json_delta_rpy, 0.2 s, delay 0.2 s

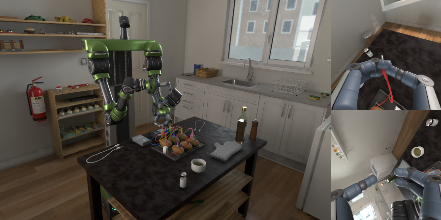R 672 -33 1223, 56 64 -52, -39 -36 -85, 34, tips 0 -26 129, 12 24 131, -12 25 131. L 600 -32 1018, 59 -48 -65, -77 -59 -25, 0, tips 0 7 127, 12 2 126, -12 -12 131. Base. Camera 1618 -719 1549, -78 54 -32, 57 82 2

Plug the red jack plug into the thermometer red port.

{"left": {"position": {"x": -6.3, "y": 14.3, "z": 30.7}, "rotation": {"roll": -2.0, "pitch": 2.9, "yaw": 6.8}}}
